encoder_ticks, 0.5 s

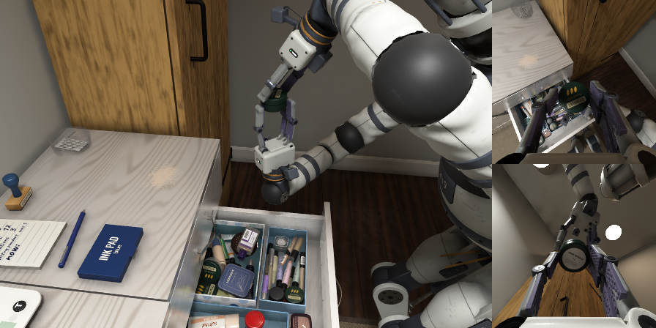R joints 62 15 119 73 41 -93 -104, 436 -80 428, 7 3 100, -82 -56 7, 54. L joints 154 13 86 97 102 69 59, 437 -76 480, 44 -31 -84, -50 -87 6, 54. Torso joints 356. Camera 409 630 812, 10 -80 -60, -99 -12 1
2752,2217,3396,2884,2509,985,868,54,3795,2197,3028,3153,3210,2837,2715,54,356

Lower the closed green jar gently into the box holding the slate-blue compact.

2834,2247,3257,2882,2613,921,1509,42,3795,2197,3027,3152,3209,2836,2713,44,356
